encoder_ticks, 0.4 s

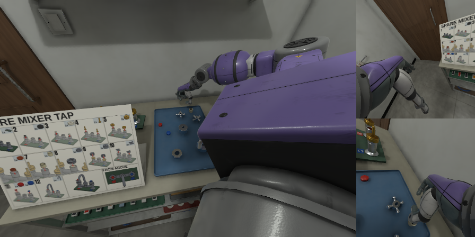R joints 84 103 -82 95 90 -32 8, 388 -586 82, -1 0 -100, 97 -24 -1, 19, tips 17 23 106, 17 71 108, 6 44 74, -10 41 66. L joints 101 79 -39 131 84 -96 47, 401 291 320, 0 0 -100, -100 0 0, 96, tips 15 12 123, 21 -106 124, 4 -106 125, -13 -107 122. Torso joints 443. Base. Head -59 43. Camera 124 -72 483, 37 -64 -68, -86 -51 0
3003,3224,1120,3123,3075,1684,2139,19,17,23,106,17,71,108,6,44,74,-10,41,66,3195,2951,1609,3533,3008,957,2583,96,15,12,123,21,-106,124,4,-106,125,-13,-107,122,443,0,0,2048,1371,2532

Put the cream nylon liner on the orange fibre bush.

2992,3231,1012,3053,3226,1801,1978,19,17,23,106,17,71,108,6,44,74,-10,41,66,3194,2952,1608,3533,3008,957,2582,96,15,12,123,21,-106,124,4,-106,125,-13,-107,122,443,0,0,2048,1372,2532
